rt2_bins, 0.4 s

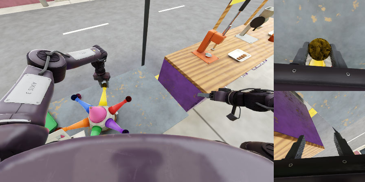R 392 -406 1086, 55 26 -80, 0 95 31, 62. L 562 261 951, -24 2 -97, -5 -100 0, 44. Base. Head 0 57. Camera 125 -2 1561, 54 0 -84, 0 -100 0

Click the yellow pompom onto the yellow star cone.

0 128 128 128 128 128 128 111 128 128 128 129 129 128 112 128 128 128 128 128
